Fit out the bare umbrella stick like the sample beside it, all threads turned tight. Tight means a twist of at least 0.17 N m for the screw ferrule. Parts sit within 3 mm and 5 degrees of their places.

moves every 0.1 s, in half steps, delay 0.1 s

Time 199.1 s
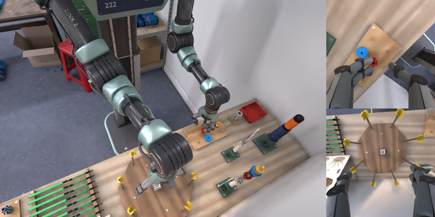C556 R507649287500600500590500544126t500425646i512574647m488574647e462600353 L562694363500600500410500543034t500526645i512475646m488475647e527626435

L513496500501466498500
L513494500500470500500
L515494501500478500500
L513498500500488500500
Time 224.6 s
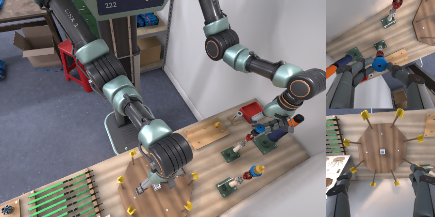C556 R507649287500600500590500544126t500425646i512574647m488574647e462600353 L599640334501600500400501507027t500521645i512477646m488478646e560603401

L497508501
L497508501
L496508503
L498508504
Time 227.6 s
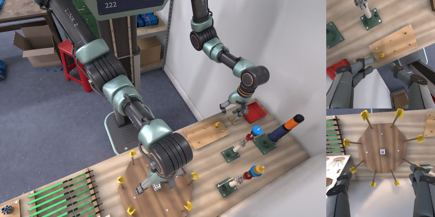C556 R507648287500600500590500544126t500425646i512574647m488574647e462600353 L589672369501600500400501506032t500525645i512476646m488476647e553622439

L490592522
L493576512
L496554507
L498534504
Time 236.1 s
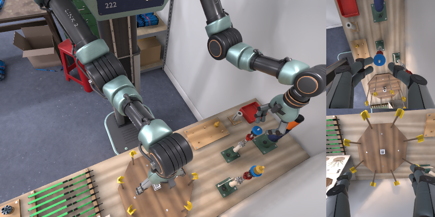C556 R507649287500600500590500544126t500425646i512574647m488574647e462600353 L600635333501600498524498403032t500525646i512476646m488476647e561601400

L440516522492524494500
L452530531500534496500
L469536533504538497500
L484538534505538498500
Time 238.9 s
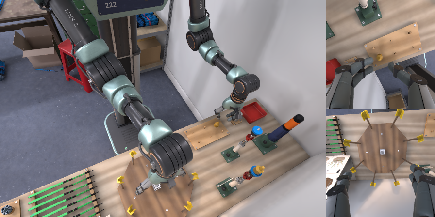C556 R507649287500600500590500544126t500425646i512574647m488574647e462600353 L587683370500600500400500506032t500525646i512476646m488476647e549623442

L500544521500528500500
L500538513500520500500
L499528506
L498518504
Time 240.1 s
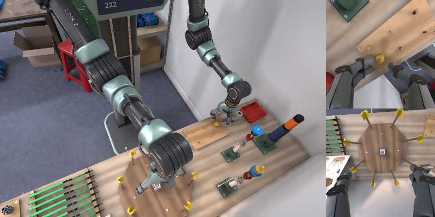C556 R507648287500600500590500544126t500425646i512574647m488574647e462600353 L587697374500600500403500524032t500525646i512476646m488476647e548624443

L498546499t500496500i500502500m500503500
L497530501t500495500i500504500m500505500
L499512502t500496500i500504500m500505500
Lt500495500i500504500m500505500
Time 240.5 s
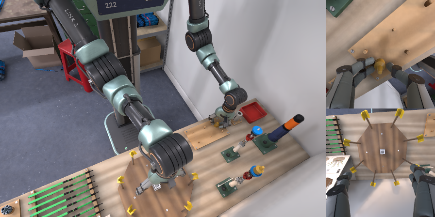C556 R507649287500600500590500544126t500425646i512574647m488574647e462600353 L587706374500600501403499524024t500520645i512479646m488480647e548623439

Lt500495500i500504500m500505500
Lt500498500i500504500m500502500
Lt500501500i500504501m500500499
Li500504500m500500499
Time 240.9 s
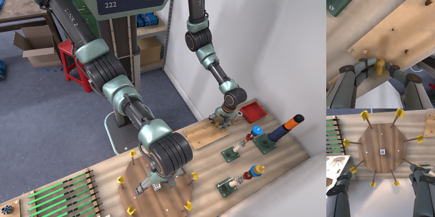C556 R507649287500600500590500544126t500425646i512574647m488574647e462600353 L587706374500600500403500524018t500518646i512483646m488482647e548623439

Lt500495498i500501499m500504499
L497494501t500489496i500504498m500508498
L498478499t500490497i500502499m500506499
L499456497t500491497i500505498m500507498
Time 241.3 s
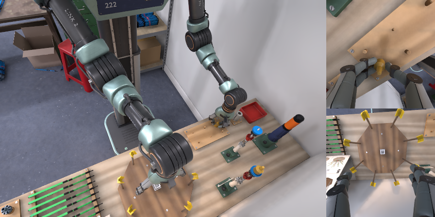C556 R507649287500600500590500544126t500425646i512574647m488574647e462600353 L587705374500600501403500524016t500516645i512484646m488483647e548623439

L502432492500494500500t500490497i500507498m500509497
L502418488500486500500i500508497m500510496
L504418484500474500500t500490496
L503426481500464500500t500488495i500509497m500511496
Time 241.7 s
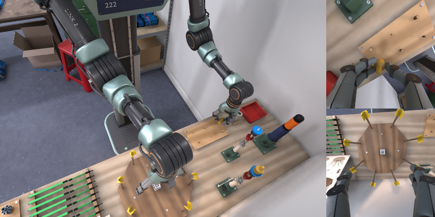C556 R507648287500600500590500544126t500425646i512574647m488574647e462600353 L588692372500600500401500517015t500516645i512484646m488483646e549623441

L503438481500460500500t500487495m500511496
L505442482498458499500i500509497m500512496
L504446484498458499500
L503448486498460499500
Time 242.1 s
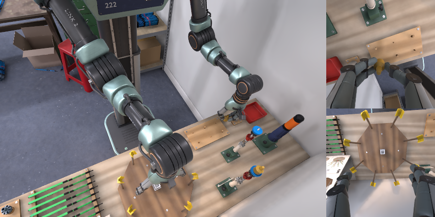C556 R507649287500600500590500544126t500425646i512574647m488574647e462600353 L589678367500600499401500485015t500516645i512484646m488483646e552622438

L502448483497460501500t500487494i500510496
L504452484497460501500t500486494
L504454484498458499500m500513495
L503456486498460499500
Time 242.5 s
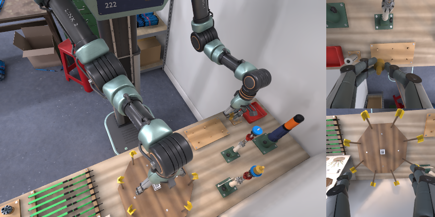C556 R507649287500600500590500544126t500425646i512574647m488574647e462600353 L590668364501600498409500458015t500515645i512484646m488483646e554621436

L501454485496460500500
L502456483494460499500
L504456484494460499500
L504458484494460499500
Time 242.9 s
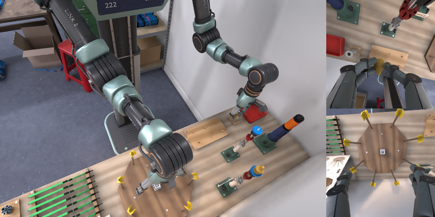C556 R507649287500600500590500544126t500425646i512574647m488574647e462600353 L591660360502600495425498434015t500515645i512484646m488483646e556620433

L504458484494460499500
L502458483491460500500
L502458483491460500500
L505458482491460500500
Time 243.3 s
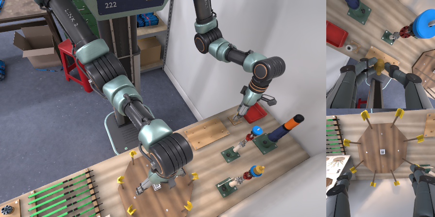C556 R507649287500600500590500544126t500425646i512574647m488574647e462600353 L593651356505599490447494415015t500515645i512484646m488483646e557619431

L504458480490462502500
L504458480490462502500
L505456478490462502500
L505458478490460502500
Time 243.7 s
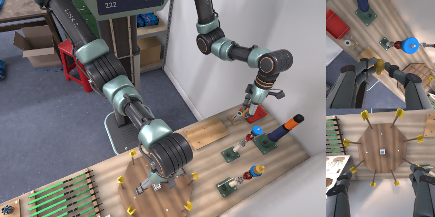C556 R507649287500600500590500544126t500425646i512574647m488574647e462600353 L594644352507599485469488406015t500515645i512484646m488483646e559617428

L505458473491460504500
L507456470493460505500
L510460464501464507500
L510466460509466509500
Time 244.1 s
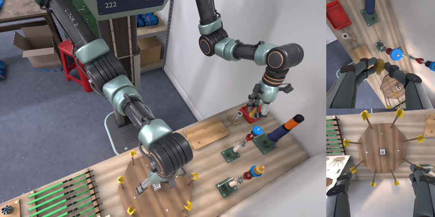C556 R507648287500600500590500544126t500425646i512574647m488574647e462600353 L596636346508598482497483402015t500515645i512484646m488483646e560615422

L513478455516468513500
L513490455518472512500
L511502463518478509500
L505510473512486507500
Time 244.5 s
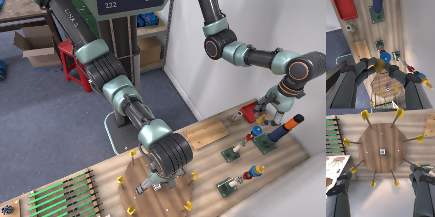C556 R507649287500600500590500544126t500425646i512574647m488574647e462600353 L599633337502600495519494402015t500515645i512484646m488483646e562606407

L502512483507492504500
L500510491
L500506496
L500502496
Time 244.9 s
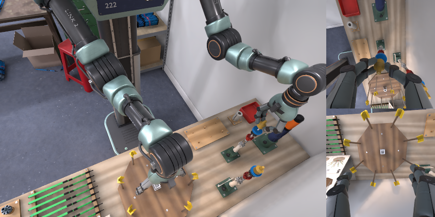C556 R507649287500600500590500544126t500425646i512574647m488574647e462600353 L599636334500600500524500403015t500515645i512484646m488483646e562601400

hold
hold
L498498504
hold
hold
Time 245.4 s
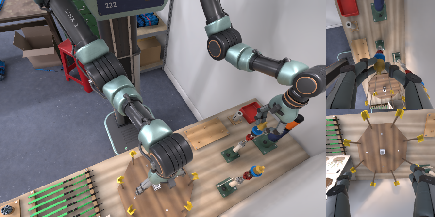C556 R507649287500600500590500544126t500425646i512574647m488574647e462600353 L600636333500600500524500403015t500515645i512484646m488483646e562601400

hold
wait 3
L498500504
L498504504
L498506504502500501500t500487495m500514495
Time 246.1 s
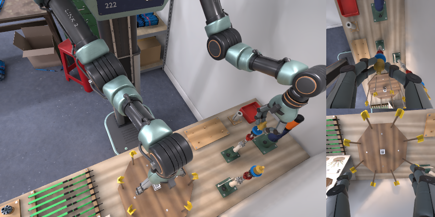C556 R507649287500600500590500544126t500425646i512574647m488574647e462600353 L600636333500600500524500403015t500515645i512484646m488483646e562601400

L497506501
L497506501
L497506501
L496508503
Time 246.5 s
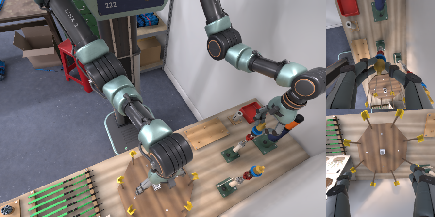C556 R507649287500600500590500544126t500425646i512574647m488574647e462600353 L600638333499600500524501403015t500516645i512485646m488484646e562601400

L497506501
L499504502
L496500503
hold
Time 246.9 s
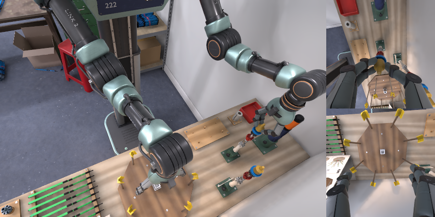C556 R507648287500600500590500544126t500425646i512574647m488574647e462600353 L600639333500600500524500403015t500516645i512485646m488484646e561601400

hold
L496500503500540500500
L496500503500582500500
L495500502500606500500
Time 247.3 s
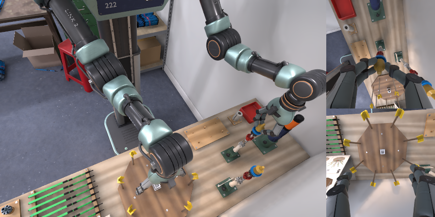C556 R507649287500600500590500544126t500425646i512574647m488574647e462600353 L600639333500600500507500400015t500516645i512485646m488484646e561601400

L495500502500612500500
L495500502500614500500
L494500503500616500500
L495500504500618500500
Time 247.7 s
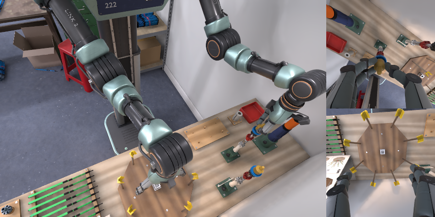C556 R507648287500600500590500544126t500425646i512574647m488574647e462600353 L599639333500600501435500424015t500516645i512485646m488484646e561601400

L495500504500618500500
L495500504500616500500
L495500504500616500500
L495500504499618502500
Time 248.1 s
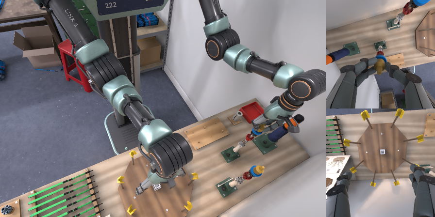C556 R507648287500600500590500544126t500425646i512574647m488574647e462600353 L599639334500600501400500506015t500516645i512485646m488484646e561602400

L497498505499616502500
L497498505500616500500
L497500505500618500500
L498500504500616500500
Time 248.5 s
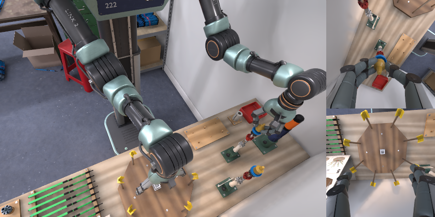C556 R507649287500600500590500544126t500425646i512574647m488574647e462600353 L599639334500600500429500570015t500516645i512485646m488484646e561602401

L498498504500616500500
L498498504500616500500
L498500504500614500500
L498498504500616500500
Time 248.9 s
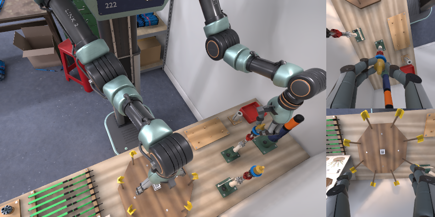C556 R507649287500600500590500544126t500425646i512574647m488574647e462600353 L599640334500600500512500599015t500516645i512485646m488484646e561603401

L499498502500616500500
L499498502502618501500
L499498502502618501500
L499498502500616500500
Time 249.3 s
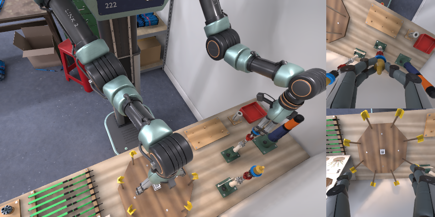C556 R507649287500600500590500544126t500425646i512574647m488574647e462600353 L600640334500600500581500559015t500516645i512485646m488484646e561602401

L499498502500616500500
L497498501500616500500
L497498501500616500500
L497498501500616500500
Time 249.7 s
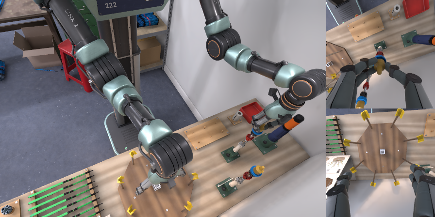C556 R507649287500600500590500544126t500425646i512574647m488574647e462600353 L600640334500600500598500482015t500516645i512485646m488484646e562602401

L497498501500612500500t500490496i500507498m500510496
L497498501500582500500t500496499i500502499m500503499
L497498501500546500500t500501500i500499500m500499500
L496498503500504500500t500502500i500498500m500498500
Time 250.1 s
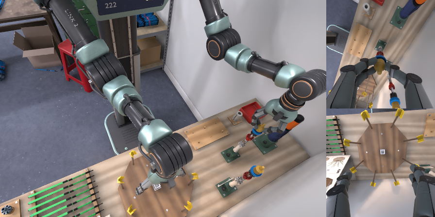C556 R507649287500600500590500544126t500425646i512574647m488574647e462600353 L600640333500600500572500431017t500517646i512484646m488484646e562602401

L498498504500470500500t500503500i500497500m500497500
L498498504500434500500t500504500i500496500m500496500
L498498504500406500500t500505499i500495500m500495500
L498498504501394498500i500497500m500497500
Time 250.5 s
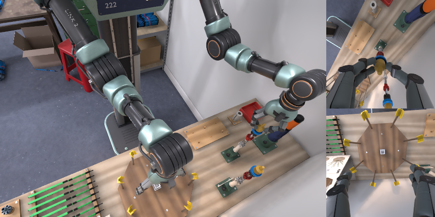C556 R507649287500600500590500544126t500425646i512574647m488574647e462600353 L600640334500600500593500464025t500522646i512480646m488480646e562602401

L497496505501388498500t500502500
L495496504500388500500
L495498504498388499500
L496498503500388500500
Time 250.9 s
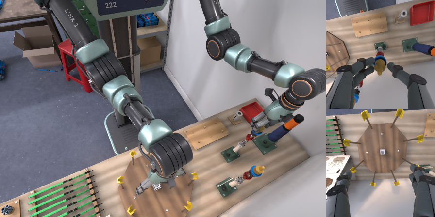C556 R507648287500600500590500544126t500425646i512574647m488574647e462600353 L600640334500600500595500531028t500524646i512479646m488478646e561602401

L496498503500390500500i500499501
L496496503500392500500
L495498502500390500500
L495498502500390500500
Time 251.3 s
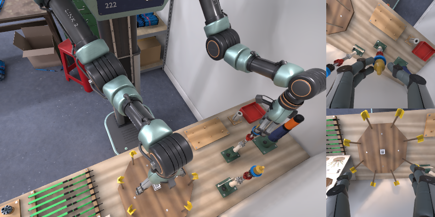C556 R507649287500600500590500544126t500425646i512574647m488574647e462600353 L599640334500600500538500593029t500524646i512478647m488478646e561602401

L495498502500388500500
L495498502501390498500
L496498500501388498500
L496498500500388500500
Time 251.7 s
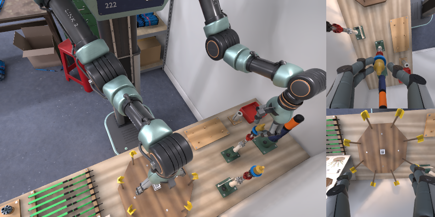C556 R507648287500600500590500544126t500425646i512574647m488574647e462600353 L599640334500600501470499596029t500524646i512478647m488478646e561603401

L496496500498390499500
L497496501498390499500
L497498501500390500500
L498498499500392500500
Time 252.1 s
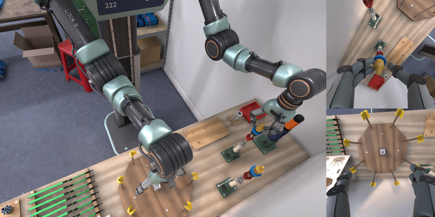C556 R507649287500600500590500544126t500425646i512574647m488574647e462600353 L599640334500600500408500538029t500524646i512478647m488478646e561603401

L498498499500388500500
L498498499500390500500
L498498499500390500500
L500496500501390498500
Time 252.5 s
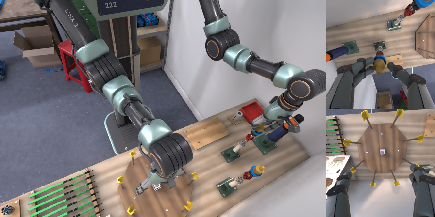C556 R507649287500600500590500544126t500425646i512574647m488574647e462600353 L599640333500600500408500462029t500524646i512478647m488478646e561602401

L499496502501390498500
L499496502500390500500
L499498502500390500500t500495500i500505500m500503501
L501498503500388500500i500506500m500504501
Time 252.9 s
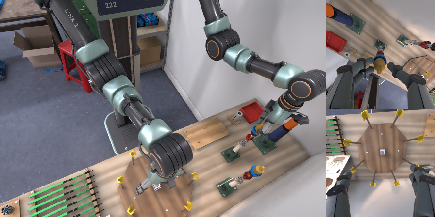C556 R507649287500600500590500544126t500425646i512574647m488574647e462600353 L599640333500600500462500408028t500523646i512478647m488478646e561602400

L499498502501396498500t500494500i500506500m500505500
L499498502501416498500t500494500i500506500m500506500
L499496502500442500500t500494500i500506500m500506500
L498496504498470499500t500500499i500501500m500506500
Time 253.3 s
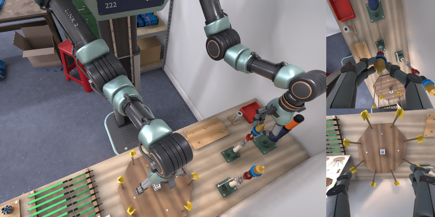C556 R507649287500600500590500544126t500425646i512574647m488574647e462600353 L600640333500600501517501401017t500518646i512484647m488483647e561602400

Lt500495498i500504498m500503498
Lt500489495i500508496m500506496
L497498501t500486495i500509496m500507496
Lt500487495
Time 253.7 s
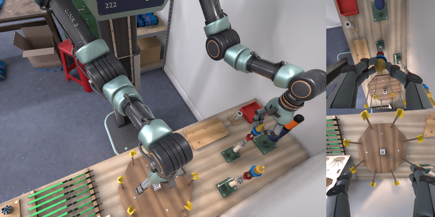C556 R507649287500600500590500544126t500425646i512574647m488574647e462600353 L600640333500600500525500403016t500517646i512485647m488485646e561602401

Lm500507498
Lt500489496i500509497
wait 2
L495496502500540500500
L495496502500580500500
L495496502500606500500
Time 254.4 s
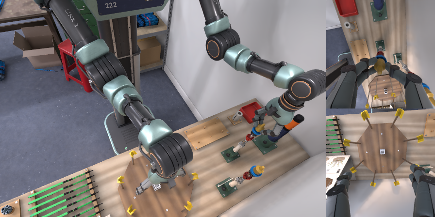C556 R507649287500600500590500544126t500425646i512574647m488574647e462600353 L600640333500600500516500401015t500517646i512485647m488485646e561602401

L495496502500612500500
L495496502500616500500
L496496503500614500500
L496496503500618500500
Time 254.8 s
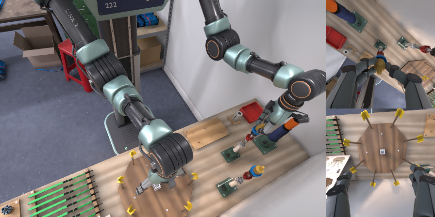C556 R507649287500600500590500544126t500425646i512574647m488574647e462600353 L599640333500600500434500425015t500516646i512484647m488485646e561602401

L496496503500616500500
L496496503500616500500
L496496503500614500500
L496496503500614500500
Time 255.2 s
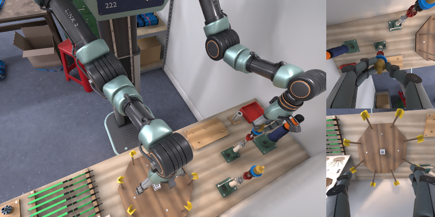C556 R507649287500600500590500544126t500425646i512574647m488574647e462600353 L599640334500600500401500487015t500516646i512484647m488485646e561602401

L496496503500614500500
L496496503500614500500
L496496503500616500500
L496494503500614500500t500487495i500511496m500509497
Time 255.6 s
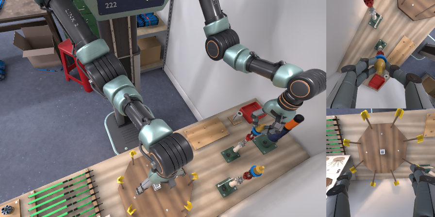C556 R508649287500600500590500544126t500425646i512574647m488574647e462600353 L599640334500600500422500563015t500516646i512485647m488485646e561603401

L497494501502616501500t500486494m500510496
L497496501502616501500t500485493i500513495m500511496
L497494501500616500500
L497494501500616500500
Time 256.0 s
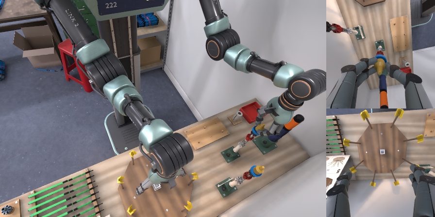C556 R508649287500600500590500544126t500425646i512574647m488574647e462600353 L600640334500600501503499600015t500516645i512485647m488485646e561602401

L497494501500614500500
L497494501500616500500
L497494501500616500500t500486495i500511496m500509497
L496494500500616500500t500484493i500512495m500510496
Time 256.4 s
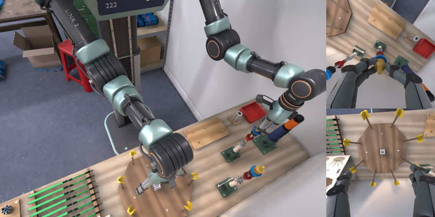C556 R508649287500600500590500544126t500425646i512574647m488574647e462600353 L600640334500600500567500574015t500516645i512485647m488485646e561602401

L496494500500616500500t500489496i500509497m500507498
L496494500500616500500t500488495m500507497
L496494500500614500500t500486494i500511496m500509497
L496494500500618500500t500488495i500510496m500508497
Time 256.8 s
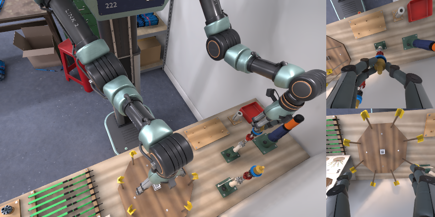C556 R508649287500600500590500544126t500425646i512574647m488574647e462600353 L600640334500600500600500503015t500517646i512485647m488485646e561602401

L496494500500610500500t500490496i500508497m500506498
L495494502500582500500t500497499i500503499m500502499
L495494502500546500500t500501500i500499500m500499500
L496494503500504500500t500502500i500498500m500498500
